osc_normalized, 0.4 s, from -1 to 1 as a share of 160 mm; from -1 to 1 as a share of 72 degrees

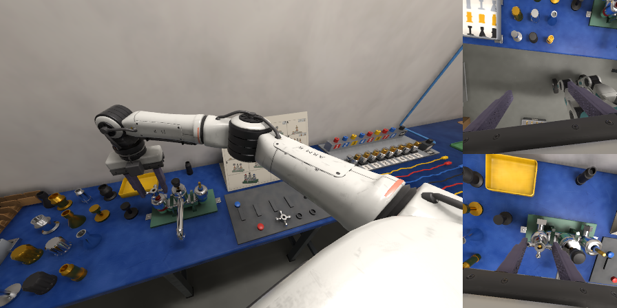R 548 25 144, 0 0 -100, -25 -97 0, 58. L 320 360 311, 0 0 -100, 0 -100 0, 128. Base. Head -30 40. Camera 144 -42 572, 66 -38 -64, -50 -87 0

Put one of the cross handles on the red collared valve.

[0.001, -0.002, -0.058, 0.000, 0.000, 0.000, 0.18, 0.000, 0.000, 0.000, 0.000, 0.000, 0.000, -1.00, 0.000, 0.000, 0.000, 0.000, 0.000]
